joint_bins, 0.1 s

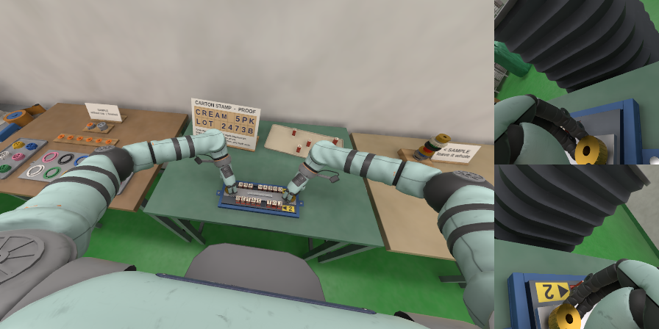R joints 60 43 -80 83 136 -79 -69, 376 -119 45, -5 -1 -100, -65 76 2, 18, tips 11 23 105, 19 55 106, 5 54 105. L joints 54 41 -70 82 132 -92 -71, 381 124 44, 0 0 -100, 76 64 0, 17, tips 13 -23 105, 21 -55 105, 5 -50 105. Torso joints 359. Base. Head 8 52. Camera 82 10 632, 59 9 -81, 14 -99 0

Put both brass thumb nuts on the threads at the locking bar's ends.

134 116 124 118 134 99 112 11 128 128 128 128 128 128 128 128 128 128 128 128 128 128 128 128 5 128 128 128 128 128 128 128 128 128 128 128 128 128 128 128
